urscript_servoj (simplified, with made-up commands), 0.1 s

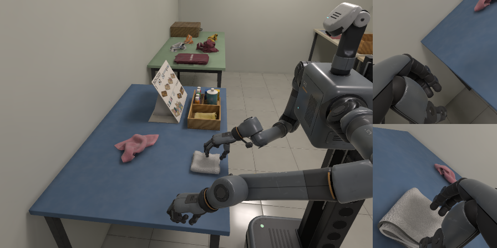R joints -1 13 -51 117 -34 -74 55, 469 -17 60, 26 0 -97, 97 -2 26, 50, tips 17 13 124, 27 80 125, 6 80 124, -13 40 67. L joints 44 102 -71 116 61 -19 39, 561 399 134, 11 -3 -99, -97 21 -11, 25, tips 17 -26 123, 25 -67 124, 6 -68 124, -13 -40 67. Torso joints 660. Base. Camera 500 901 789, 9 -85 -52, -99 -11 -1
right: servoj([-0.0113, 0.2243, -0.8887, 2.0353, -0.5886, -1.2949, 0.9540])
right: rq_move(121)
right: set_thumb([0.017, 0.013, 0.124])
right: set_index([0.027, 0.080, 0.125])
right: set_middle([0.006, 0.080, 0.124])
right: set_ring([-0.013, 0.040, 0.067])
left: servoj([0.7629, 1.7823, -1.2308, 2.0246, 1.0694, -0.3335, 0.6732])
left: rq_move(188)
left: set_thumb([0.017, -0.026, 0.123])
left: set_index([0.025, -0.067, 0.124])
left: set_middle([0.006, -0.068, 0.124])
left: set_ring([-0.013, -0.040, 0.067])
set_torso([0.660])
set_base([0.000, 0.000, 0.0000])

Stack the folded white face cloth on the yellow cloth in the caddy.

right: servoj([-0.0189, 0.2292, -0.8918, 2.0215, -0.5950, -1.2752, 0.9657])
right: set_index([0.026, 0.080, 0.125])
left: servoj([0.7631, 1.7823, -1.2310, 2.0242, 1.0707, -0.3332, 0.6721])
left: set_index([0.025, -0.068, 0.124])
left: set_middle([0.006, -0.068, 0.125])
